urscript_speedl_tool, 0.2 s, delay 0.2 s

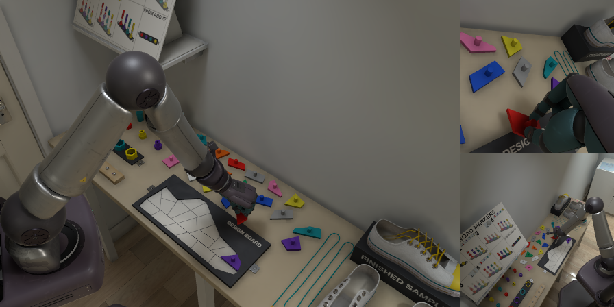R 40 883 692, 1 100 0, 100 -1 -3, 1, tips 15 35 125, 16 57 126, 6 44 66, -10 41 58, -22 41 53. Camera 955, 0 69 72, 100 -1 0

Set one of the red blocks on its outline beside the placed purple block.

speedl(in_tool([-0.055, -0.059, -0.001, -0.02, 0.00, -1.31]), a=5)
rq_move(255)
set_thumb([0.000, 0.000, 0.000])
set_index([0.000, 0.000, 0.000])
set_middle([0.000, 0.000, 0.000])
set_ring([0.000, 0.000, 0.000])
set_little([0.000, 0.000, 0.000])
